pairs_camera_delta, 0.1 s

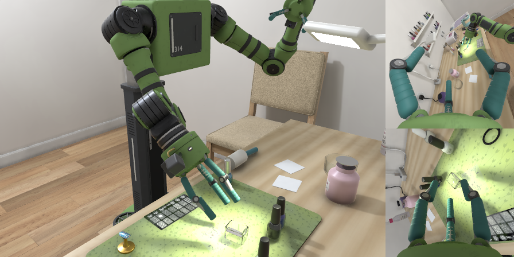R 58 143 606, 61 79 -10, -76 54 -35, 51. L 276 -320 886, -42 49 -76, -87 2 49, 102. Camera 433, -1 -93 -38

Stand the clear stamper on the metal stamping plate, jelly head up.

R: position x=+17 y=+23 z=-4 rotation rx=+0.0 ry=-0.9 rz=-0.4 | L: position x=+0 y=+0 z=+0
